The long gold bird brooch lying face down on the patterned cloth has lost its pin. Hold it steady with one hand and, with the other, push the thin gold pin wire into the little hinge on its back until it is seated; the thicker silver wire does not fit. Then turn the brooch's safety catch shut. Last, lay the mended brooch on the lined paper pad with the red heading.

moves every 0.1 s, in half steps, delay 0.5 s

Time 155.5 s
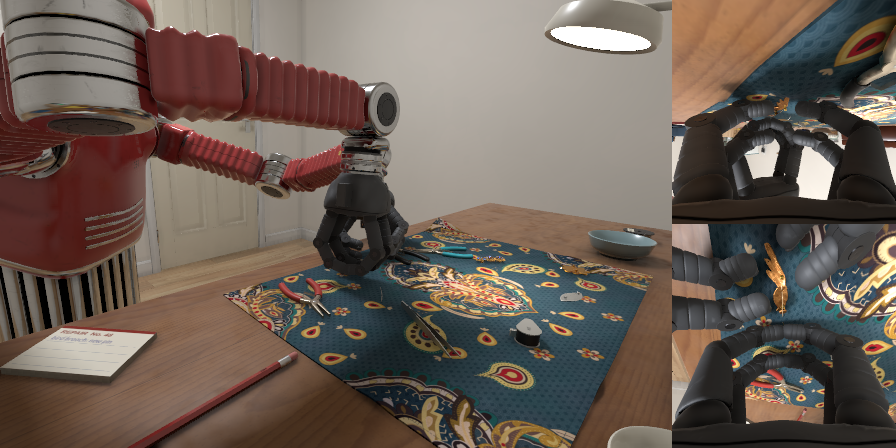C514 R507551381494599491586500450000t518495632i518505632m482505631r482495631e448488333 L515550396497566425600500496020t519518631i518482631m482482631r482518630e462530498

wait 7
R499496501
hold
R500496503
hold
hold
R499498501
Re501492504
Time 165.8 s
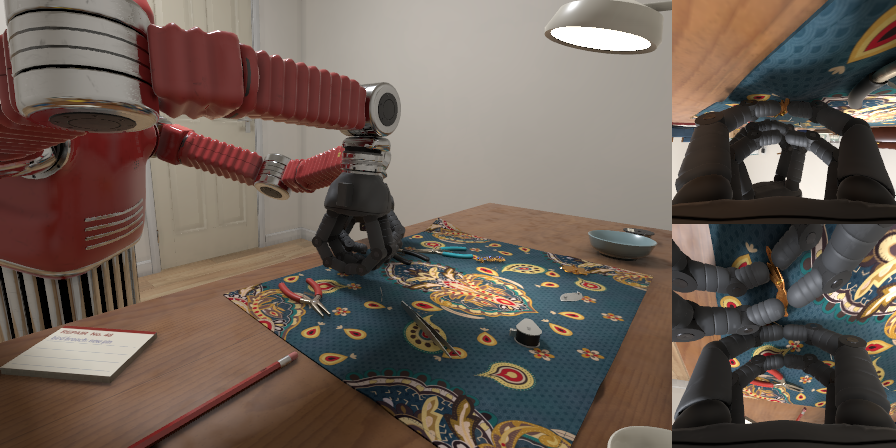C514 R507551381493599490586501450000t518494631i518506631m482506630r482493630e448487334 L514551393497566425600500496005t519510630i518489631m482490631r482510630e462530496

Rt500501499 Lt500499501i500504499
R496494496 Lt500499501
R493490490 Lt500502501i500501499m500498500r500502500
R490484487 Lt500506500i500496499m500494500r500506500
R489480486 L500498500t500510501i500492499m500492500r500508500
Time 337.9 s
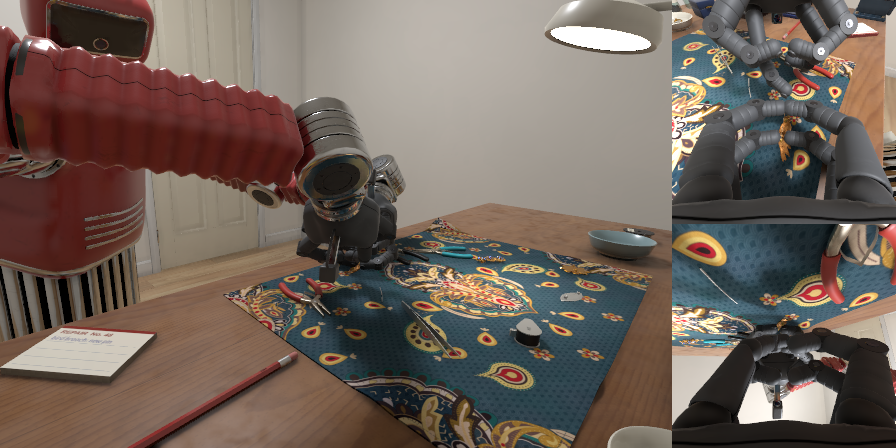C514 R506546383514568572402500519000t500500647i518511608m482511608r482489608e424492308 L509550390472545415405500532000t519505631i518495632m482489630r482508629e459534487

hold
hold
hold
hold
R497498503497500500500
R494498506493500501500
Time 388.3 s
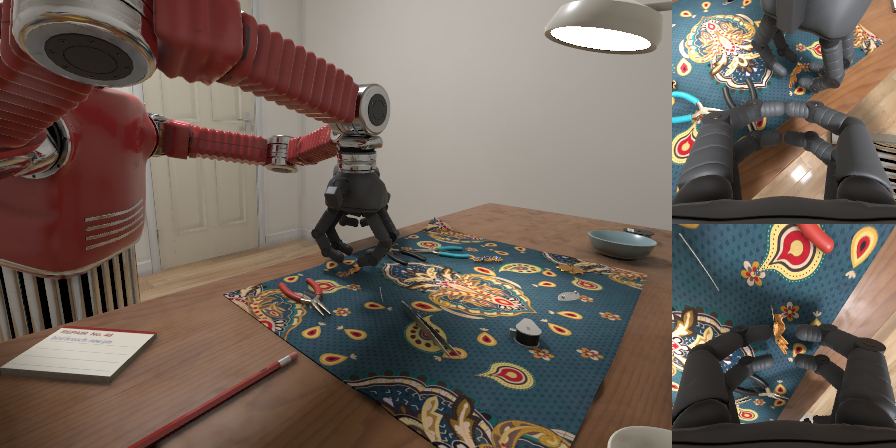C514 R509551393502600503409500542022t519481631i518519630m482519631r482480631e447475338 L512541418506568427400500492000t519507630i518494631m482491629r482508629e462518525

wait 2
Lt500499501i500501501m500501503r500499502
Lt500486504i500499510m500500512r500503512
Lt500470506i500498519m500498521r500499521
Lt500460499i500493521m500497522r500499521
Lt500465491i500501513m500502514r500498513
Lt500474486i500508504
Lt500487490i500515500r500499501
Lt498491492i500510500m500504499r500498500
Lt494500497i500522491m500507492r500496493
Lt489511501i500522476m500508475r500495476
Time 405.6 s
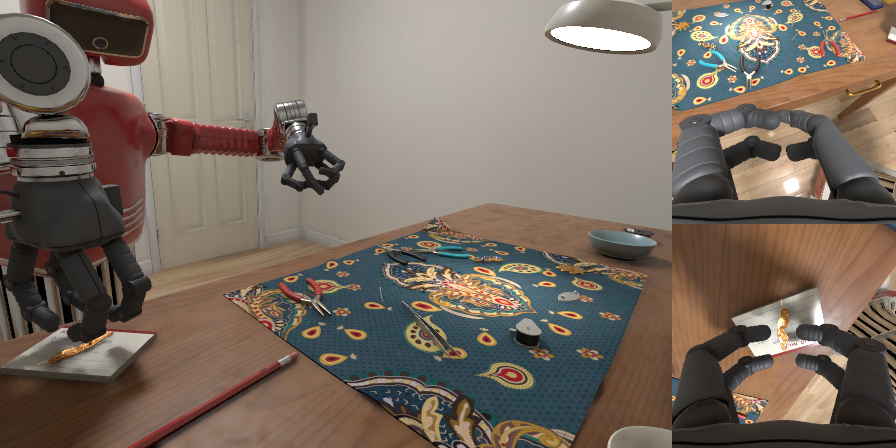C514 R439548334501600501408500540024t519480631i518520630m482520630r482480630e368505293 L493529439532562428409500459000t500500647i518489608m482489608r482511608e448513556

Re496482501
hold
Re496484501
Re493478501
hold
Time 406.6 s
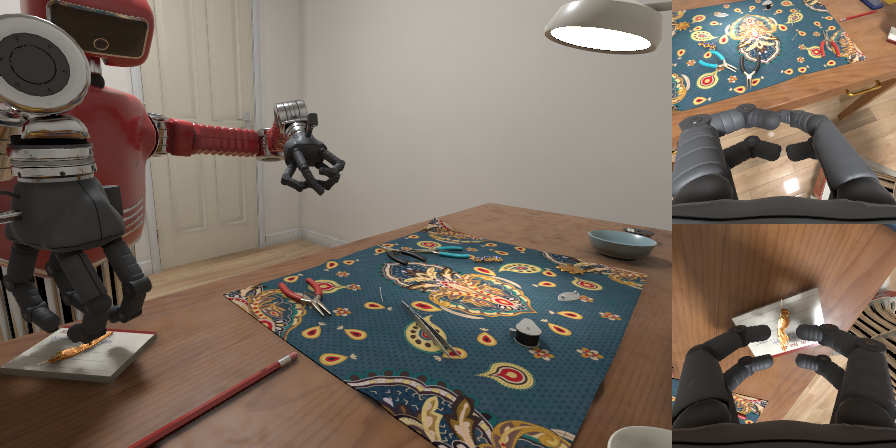C514 R439548334501600501408500540024t519480631i518520630m482520630r482480630e366496294 L493529439532562428409500459000t500500647i518489608m482489608r482511608e448512556

R500498500504502499500
R500496503507502496500
R503496506513502493500
R504496510518502490500
R506496508521504490500
R506496508523504489500
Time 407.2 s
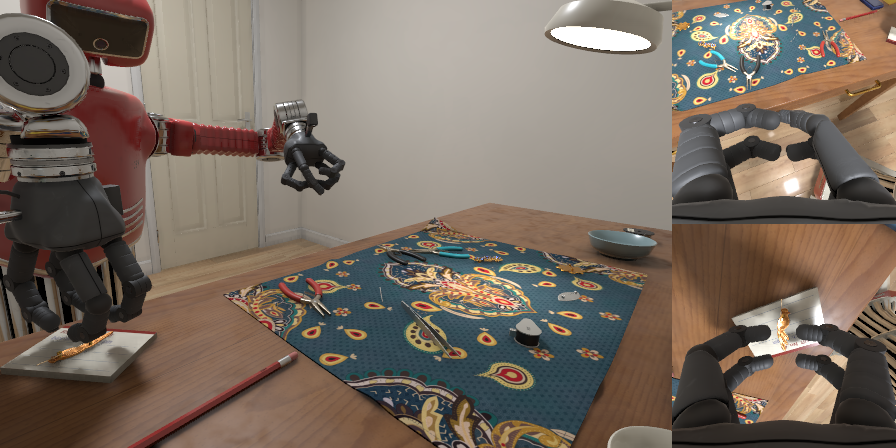C514 R439548334501600502408500540024t519480631i518520630m482520630r482480630e366495294 L493529439532562428409500459000t500500647i518489608m482489608r482511608e448513556

R506496508523504489500
R506496508521504487500
R506496508521504487500
R506496508523504489500
R504498510523504489500
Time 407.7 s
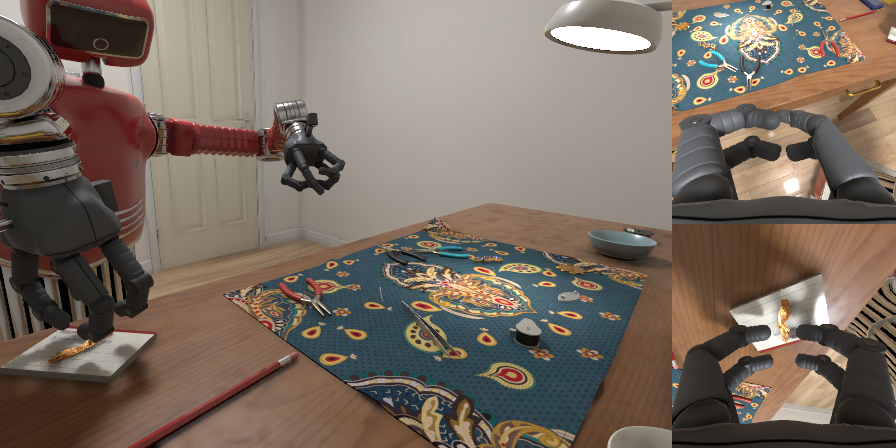C514 R441547336509598518410501543024t519480631i518520630m482520630r482480630e359492296 L493529439532562428409500459000t500500647i518489608m482489608r482511608e448513556

R506498508523504489500e475508506
R506498508521504487500
R506496508521502487500
R504496510523502489500
R504498510523504489500
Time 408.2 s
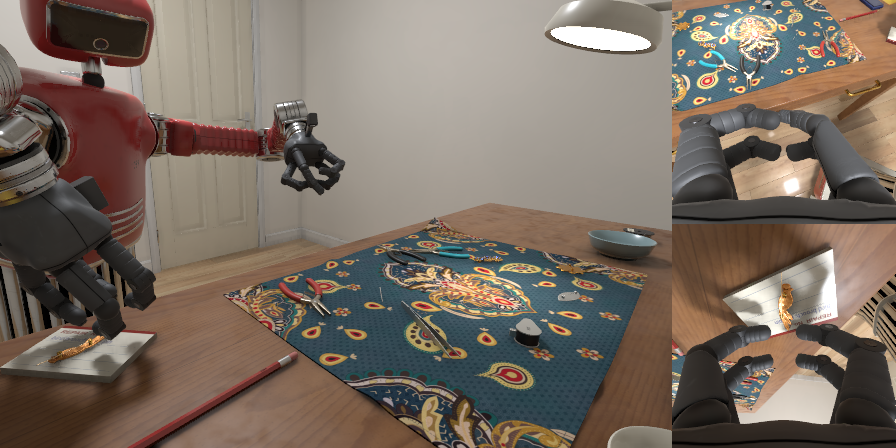C514 R443547339520591536411501546024t519480631i518520630m482520630r482480630e351491298 L493529439532562428409500459000t500500647i518489608m482489608r482511608e448513556

R506498508523504489500
R506498508520504489500
R504498507517502492500
R500498506511502494500
R500498503
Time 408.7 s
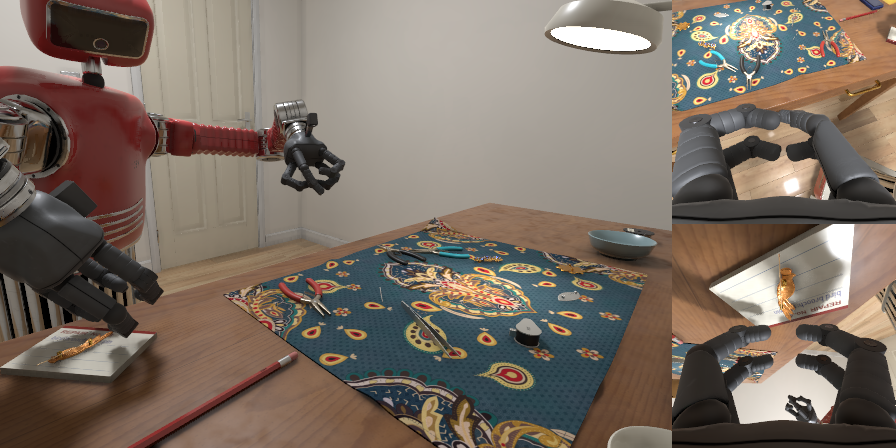C514 R445547342530580552413501549024t519480631i518520630m482520630r482480630e346493299 L493529439532562428409500459000t500500647i518489608m482489608r482511608e448513556

hold
hold
hold
hold
hold
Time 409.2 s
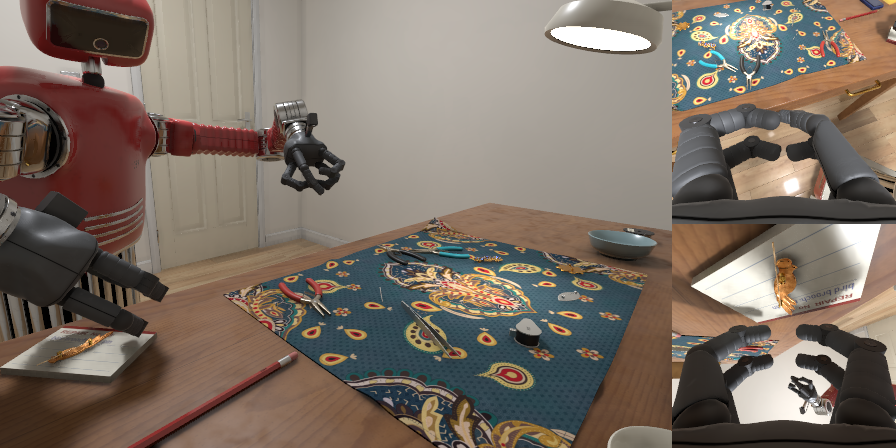C514 R446547344536571561414500551024t519480631i518520630m482520630r482480630e344494300 L493529439532562428409500459000t500500647i518489608m482489608r482511608e448513556

R499488501t500498500i500502500m500501500r500499500
R501476501t500495500i500505500m500505500r500495500
R504460501t500491501i500508500m500508500r500492500
R508446503t500490500i500510500m500511500r500489500
R517436500500506500500t500489505i500512505m500511505r500489505e510504496
R525432497500514500500t500491507i500511508m500511508r500489508e514504494
R537428494500522500500m500507507r500493507e518500493
R545426494500526500500
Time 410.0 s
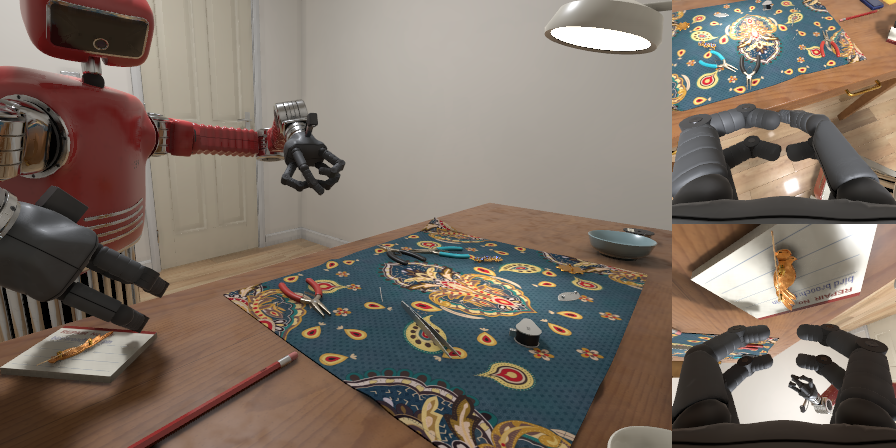C514 R446544344536571561414500551030t519477631i518523630m482523630r482477630e344494300 L493529439532562428409500459000t500500647i518489608m482489608r482511608e448513556

R545434494501526499500t500499501
R538444493501522499500
R525458494501516499500t500500499
R516474499500510500500t500500499
R507488499t500499500
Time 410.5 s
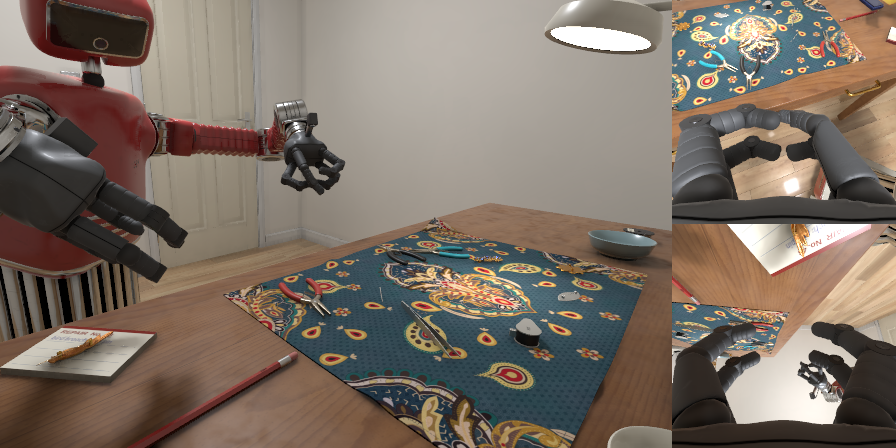C514 R453527343543571556420500560059t519463638i518538638m482538638r482462638e348494298 L492529439532562428409500459000t500500647i518489608m482489608r482511608e448513556

Rt500499501
Rt500500501
hold
R497496500
hold
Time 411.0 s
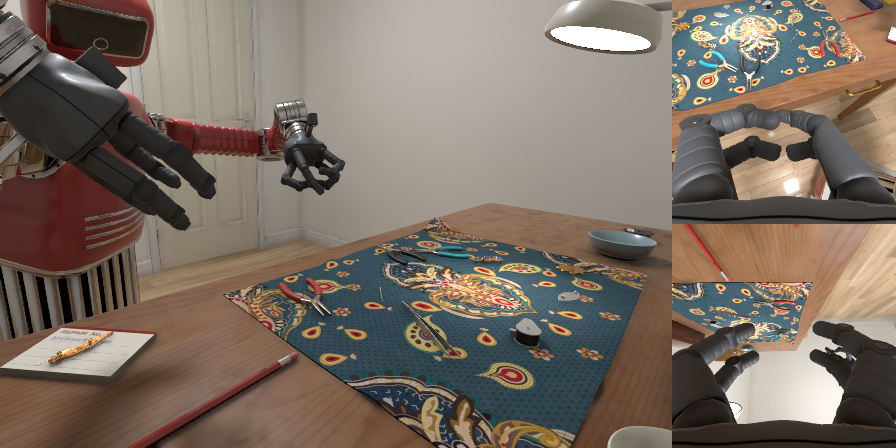C514 R461516342550571549430500572060t519462638i518538638m482538638r482462639e353493297 L493529439532562428409500459000t500500647i518489608m482489608r482511608e448512556

hold
hold
hold
hold
hold
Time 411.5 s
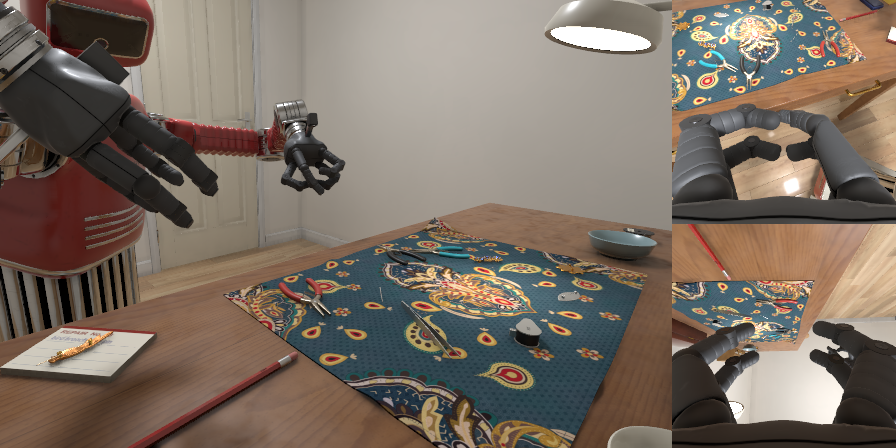C514 R461516342551571549430500572060t519462639i518538638m482538638r482462639e353493297 L493529439532562428409500459000t500500647i518489608m482489608r482511608e448512556

hold
hold
hold
hold
hold
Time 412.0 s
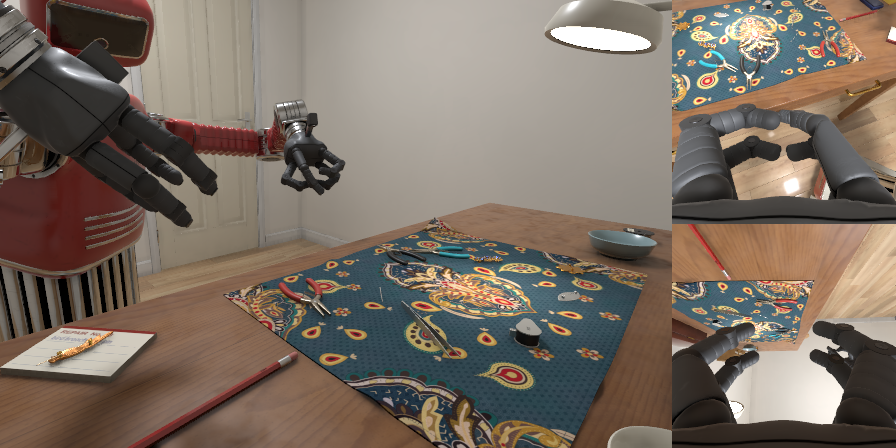C514 R461516342551571549430500572060t519462639i518538638m482538638r482462639e353493297 L493529439532562428409500459000t500500647i518489608m482489608r482511608e448512556

done
